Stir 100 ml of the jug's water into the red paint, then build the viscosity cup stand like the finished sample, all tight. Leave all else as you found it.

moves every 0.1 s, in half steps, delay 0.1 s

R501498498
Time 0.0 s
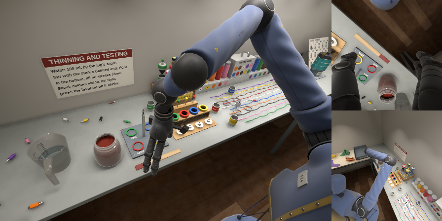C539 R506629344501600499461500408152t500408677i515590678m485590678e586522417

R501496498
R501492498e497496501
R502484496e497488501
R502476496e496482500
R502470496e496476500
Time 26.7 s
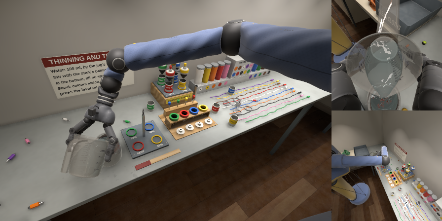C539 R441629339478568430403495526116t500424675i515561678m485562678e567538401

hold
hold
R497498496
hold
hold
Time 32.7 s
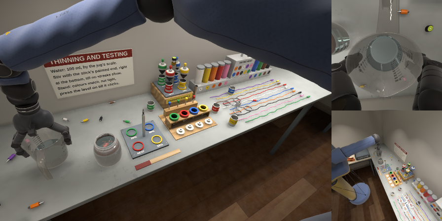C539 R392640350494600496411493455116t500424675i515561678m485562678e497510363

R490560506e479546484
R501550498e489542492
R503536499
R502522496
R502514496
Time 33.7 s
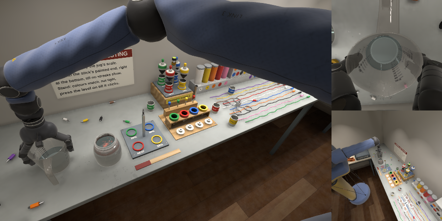C539 R390654351493600497412493453115t500424675i515561678m485562678e494519361

Rt500504501i500495500m500495500
Rt500499500i500501500m500501500
Rt500499500i500502500m500502500
Rt500498501i500502501m500502501
Rt500498501i500502501m500502501
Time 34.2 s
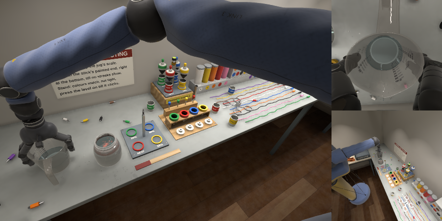C539 R390654351493600498412493453126t500418673i515566678m485568677e494519361

Rt500496502i500514500m500512501
Rt500491503i500521500m500519501
R501500498t500485498i500527497m500525498
Rt500485494i500534487m500532488
Rt500484488i500533480m500531481
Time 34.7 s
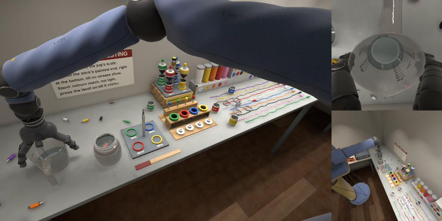C539 R390653351494600498412493453152t500400672i515600674m485601674e494519360

Rt500484487i500524482m500525481
Rt500489492i500503496m500504495
Rt500498500i500492504m500492504
Rt500503503i500490506m500489506
hold
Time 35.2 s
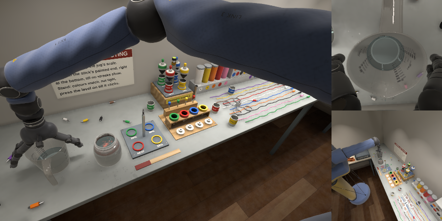C539 R390654351493600497412493453152t500387663i515613664m485613664e494519361

Ri500497501
hold
R501496498
R501482498
R499462497
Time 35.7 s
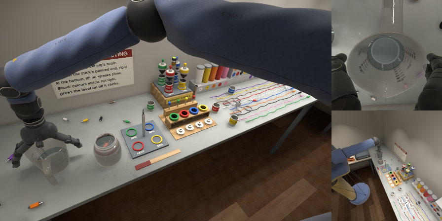C539 R390653351493600497412493453152t500389663i515609665m485610665e494519361

R499440497e503464504
R501424498e504452502
R501418498e503452499
R502426496e504460500
R502450496e503476499
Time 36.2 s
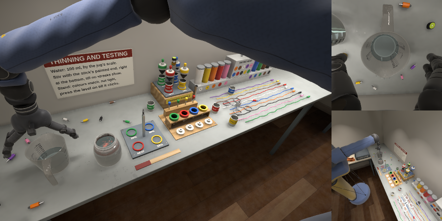C539 R390635351493600498412493453152t500389664i515610665m485610665e497506363

R498468499
R499484497
R499488497
hold
hold
